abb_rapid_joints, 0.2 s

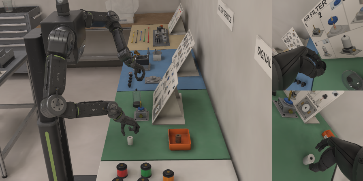R joints -11 44 -33 109 12 -40 28, 365 -207 70, 0 0 -100, 94 34 0, 49, tips 12 9 105, 20 70 105, 6 70 105, -8 34 55, -18 33 50. L joints 74 60 -121 120 19 -74 123, 414 294 167, 0 0 -100, -82 -57 0, 21, tips 13 -22 105, 20 -54 105, 5 -56 106, -9 -36 48, -19 -35 43. Torso joints 920. Base. Camera 482 -1682 1002, -4 90 -42, 100 3 -5
T_ROB_R: MoveAbsJ [-10.5,43.9,-32.9,109.3,12.4,-40.4,27.9], vmax, fine, tool0;
T_ROB_R: g_MoveTo 49.1;
T_ROB_R: Set_thumb [12.4,8.5,104.6];
T_ROB_R: Set_index [20.2,70.2,105.4];
T_ROB_R: Set_middle [5.6,70.2,105.4];
T_ROB_R: Set_ring [-8.5,33.8,55.5];
T_ROB_R: Set_little [-18.1,32.8,50.0];
T_ROB_L: MoveAbsJ [73.6,60.5,-121.3,120.0,18.8,-73.5,123.4], vmax, fine, tool0;
T_ROB_L: g_MoveTo 20.7;
T_ROB_L: Set_thumb [12.9,-21.9,104.5];
T_ROB_L: Set_index [19.9,-54.4,105.5];
T_ROB_L: Set_middle [5.4,-55.8,105.7];
T_ROB_L: Set_ring [-8.8,-35.5,48.0];
T_ROB_L: Set_little [-18.6,-34.8,43.4];
Set_torso [919.7];
Set_base [0.0,0.0,0.0];

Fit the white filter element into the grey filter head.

T_ROB_R: MoveAbsJ [-9.9,42.5,-33.7,105.7,11.9,-38.0,27.2], vmax, fine, tool0;
T_ROB_R: g_MoveTo 46.4;
T_ROB_R: Set_thumb [12.4,10.5,104.6];
T_ROB_R: Set_index [20.2,67.2,105.4];
T_ROB_R: Set_middle [5.6,67.2,105.4];
T_ROB_R: Set_ring [-8.6,33.8,54.6];
T_ROB_R: Set_little [-17.8,32.8,49.4];
T_ROB_L: g_MoveTo 5.7;
T_ROB_L: Set_thumb [13.7,-30.5,102.6];
T_ROB_L: Set_index [19.1,-50.3,104.5];
T_ROB_L: Set_middle [5.4,-51.1,104.0];
T_ROB_L: Set_ring [-8.9,-35.5,47.5];
T_ROB_L: Set_little [-18.3,-34.8,43.5];
Set_base [0.2,0.0,0.0];
